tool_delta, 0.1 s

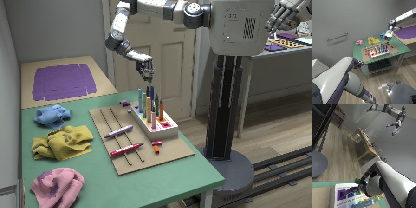R -36 462 1186, 23 95 -21, 95 -27 -15, 4, tips 17 32 124, 16 58 126, 6 44 69, -10 41 60, -22 40 55. L 459 203 1066, -14 94 32, 85 -6 53, 96, tips 15 12 123, 21 -106 124, 4 -106 125, -13 -107 122, -28 -104 102. Base. Camera 1456, 0 45 89, 100 0 0

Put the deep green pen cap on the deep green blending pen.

R482512496499486486496t501505499i500495498m500500500r500500500l500500501 L500500500 B500500500
